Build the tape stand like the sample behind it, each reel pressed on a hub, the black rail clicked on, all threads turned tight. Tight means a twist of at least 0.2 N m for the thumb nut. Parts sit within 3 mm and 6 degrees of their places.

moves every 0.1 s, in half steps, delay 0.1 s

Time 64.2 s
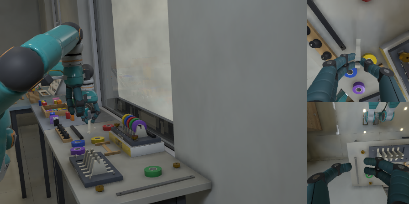C511 R440556512500600501462499593025t500478630i512520630m488520630e429515440 L421597668501600501595500470005t500511645i512488646m488489646e348532680

L515492383498546502500e548490488
L515492383498546500500
L515496383498544500500
L515496383500544500500
L517498383500544500500
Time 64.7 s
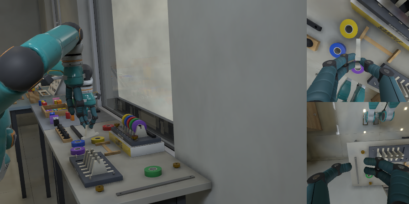C511 R440556512500600501462499593025t500478630i512520630m488520630e429515440 L425595632500600501570501429005t500511645i512488646m488489646e364531675

L517500381500542500500e579496462
L515502381498540502500e583494452
L515506385498536502500
L514512393500530500500
L512518409500522500500
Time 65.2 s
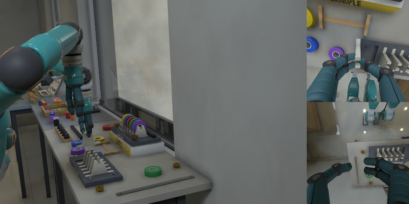C511 R440556512500600501462499593025t500478630i512520630m488520630e429515440 L428596603500600501543501410005t500511645i512488646m488489646e387531661

L508524440498514500500
L503530474
L501520492
hold
hold
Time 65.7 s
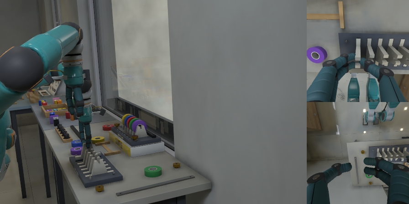C511 R440556512500600501462499593025t500478630i512520630m488520630e429515440 L430602592500600501535501406005t500511645i512488646m488489646e393535656

hold
L500502502
L500506502502500498500
L500510500
L500512500
L500512500
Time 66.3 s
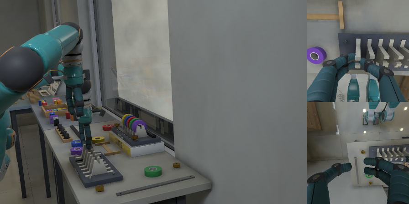C511 R440556512500600501462499593025t500478630i512520630m488520630e429515440 L430603592501600502535501406005t500511645i512488646m488489646e393536656

L500510500
L500510500
L502512500
hold
L504508502
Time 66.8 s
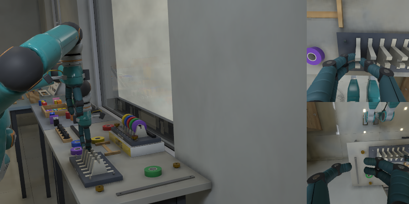C511 R440556512500600501462499593025t500478630i512520630m488520630e429515440 L429605592501600502535501406005t500511645i512488646m488489646e393537656

L504500502
hold
L504502501
hold
hold
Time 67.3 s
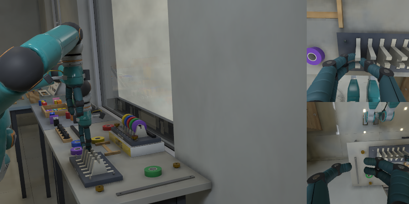C511 R440556512500600501462499593025t500478630i512520630m488520630e429515440 L429605592501600502535501406005t500511645i512488646m488489646e393536656

hold
L500500500
hold
hold
hold
hold
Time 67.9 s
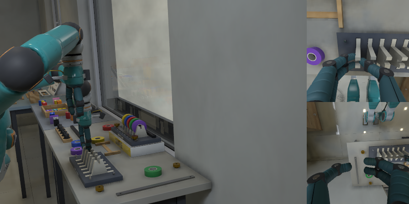C511 R440556512500600501462499593025t500478630i512520630m488520630e429515440 L429605592501600502535501406005t500511645i512488646m488489646e393537656

Lt500486493i500512495m500511495
Lt500496499i500504499m500503499
Lt500501500i500499500m500499500
Lt500502500i500498500m500498500
Lt500502500i500497500m500497500
hold
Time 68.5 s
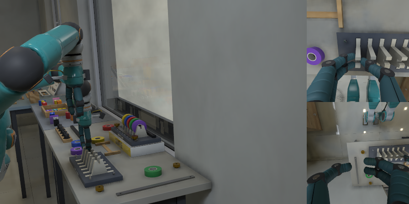C511 R440556512500600501462499593025t500478630i512520630m488520630e429515440 L429605592501600502535501406011t500514645i512485647m488486647e393536656

hold
Lt500502500m500499500
Lm500499500
Lt500502500
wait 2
R516514504 L501482504
R535530508 L503460510
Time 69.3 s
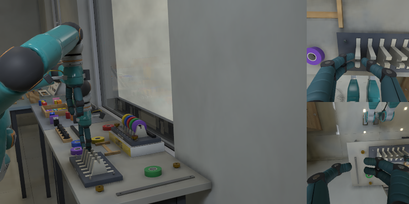C511 R442557513500600501462499593025t500478630i512520630m488520630e430515440 L429603592501600502535501406015t500517646i512484647m488484647e393536656

R553552513 L505440527
R565570514502498500500 L505428541500500502500
R568578517 L504422551498500502500
R568580517502498500500 L503422555
R566580516502498500500e525512523 L501430553
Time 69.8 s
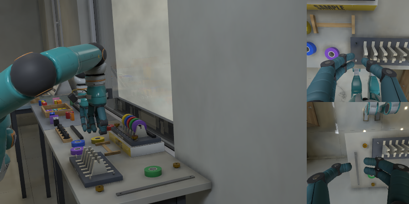C511 R459575517499600502461498592025t500478630i512520630m488520630e436519445 L431584604501600500535500406015t500517646i512484647m488484647e384528662

R567582515502498500500 L502442545500500502500
R567582515502498500500 L504456535
R563582514502498500500 L503476527
R557576515 L500490514
R549568512502498498500 L499496504
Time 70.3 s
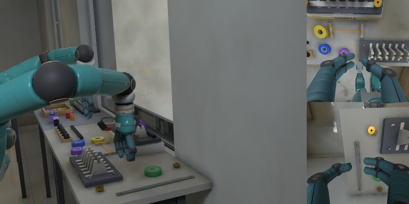C511 R476598521498600503460496592025t500478630i512520630m488520630e445525454 L431574612500600500535500406015t500517646i512484647m488484647e379524665

R535552508
R522536505
R510516503
R502504500e500496502
Re498492502 Le498494500
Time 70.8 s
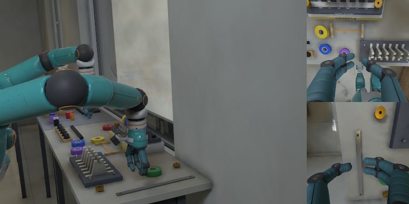C511 R482606522498600504459496591025t500478630i512520630m488520630e448529457 L431574612500600500535500406015t500517646i512484647m488484647e379524665

hold
hold
R513508508t500502500
R528518516t500504498i500498499m500498499
R543530524t500502500i500498500m500498500
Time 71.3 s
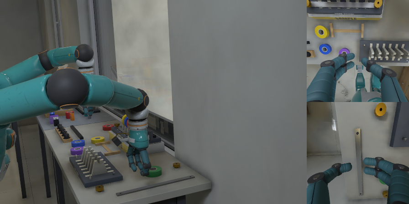C511 R485608524498600504459496591023t500480629i512520630m488520630e449529460 L431574612500600500535500406015t500517646i512484647m488484647e379523665

R551540529t500503498i500497499m500497499
R545546524t500506497i500495498m500495498
R532548518t500509496i500493497m500493497
R517540508t500498502i500501501m500501501
R506530503e503508510
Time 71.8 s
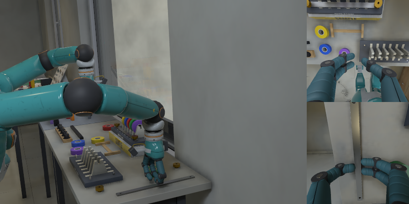C511 R495620530498600504460496591013t500485628i512515629m488515629e455537470 L431574612500600500535500406015t500517646i512484647m488484647e379523665

R500516500
Rt500497501
hold
Rt500498501
Rt500499501
Rt500502499i500498499m500498499
Rt500507498i500495498m500495498
Rt500511495i500491496m500491496
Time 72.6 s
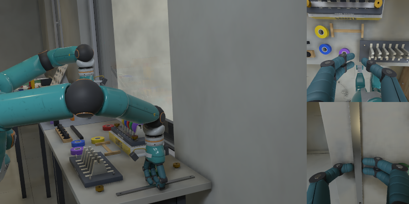C511 R495622530498600504460496591017t500483628i512517630m488517630e455537471 L431574612500600500535500406015t500517646i512484647m488484647e379524665

hold
Rt500506497i500495498m500495498
Ri500494498m500494498
Rt500507496
Rt500508496i500493498m500493498
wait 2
R500500500
hold
R502496500
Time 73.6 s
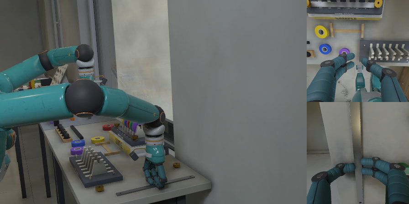C511 R495621530498600504460496591010t500486628i512514630m488514630e455537471 L431574612500600500535500406015t500517646i512484647m488484647e379524665

R502492500t500510495i500492497m500492497
R500486500
R500484500t500511493i500491495m500491495
Rt500512493i500490495m500490495
R500496500
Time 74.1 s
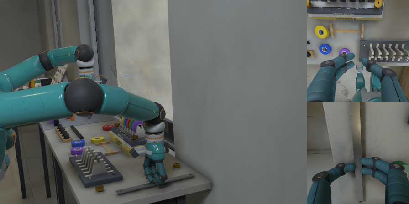C511 R495619530498600504460496591010t500487629i512514631m488514631e455536470 L431574612500600500535500406015t500517646i512484647m488484647e379524665

Rt500513491i500489494m500489494
hold
R496496503500498500500
R480482512500494500500
R461468523500486500500
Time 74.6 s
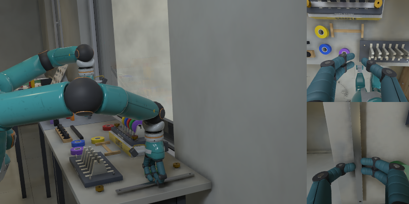C511 R493617531498600504458496590010t500487630i512514631m488514631e454535470 L431574612500600500535500406015t500517646i512484647m488484647e379524665

R435458538500466500500
R415454552500446498500t500514490i500488494m500488494e495470505
R406458555500436498500e497470512
R407464553500432498500e499476520
R411468551500430500500e502482529
